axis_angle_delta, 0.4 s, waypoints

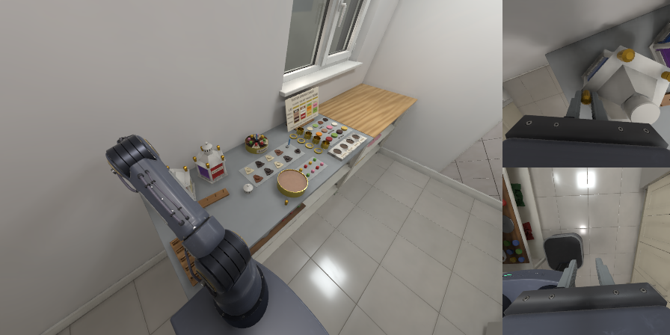R 301 -308 314, 0 0 -100, 0 -100 0, 35. L 30 773 155, 0 0 -100, 89 -46 0, 18. Base. Head 47 46. Camera 25 61 796, 47 51 -72, 74 -68 0

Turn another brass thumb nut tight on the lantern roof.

right position: 0.0 0.0 0.0; rotation: 0.49 0.21 -0.85 0.1
left rotation: -0.01 0.01 -1.00 56.3; gripper: 1.5
base: 0.0 0.0 0.0
head: -0.1 0.0
